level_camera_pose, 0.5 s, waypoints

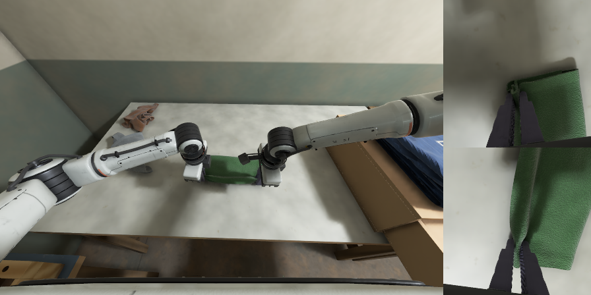R 145 514 285, 0 99 16, 3 -16 99, 11. L -78 513 300, 1 99 16, 12 -16 98, 9. Base. Head 0 49. Camera 1334, 0 75 66, 100 0 0
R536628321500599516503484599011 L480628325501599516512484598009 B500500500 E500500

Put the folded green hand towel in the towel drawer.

R537627322500599516503484599006 L480626326501599516512484598005
